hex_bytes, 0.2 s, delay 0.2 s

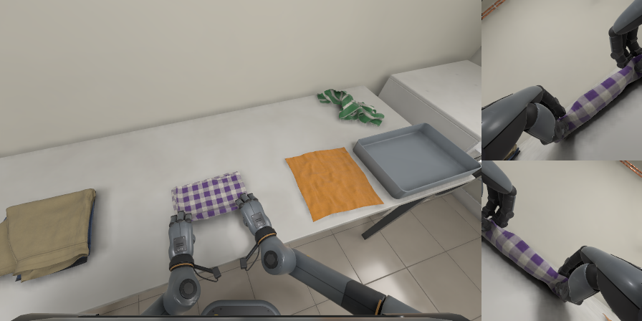R 3 670 328, -27 71 65, -28 -71 65, 0, tips 17 43 121, 25 59 124, 6 59 124, -13 56 121. L -175 668 270, -17 70 69, 15 71 -69, 0, tips 17 -42 122, 25 -58 125, 6 -59 124, -13 -55 121. Base. Head 0 52. Camera 1503, 0 78 62, 100 0 0

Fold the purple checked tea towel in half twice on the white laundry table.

800800800800800800D4C7FF8137FF7FF8127F980080F7FD800800800800800800800800800D707FA83880E8007E78068007ED8067F97EF800800800800800800
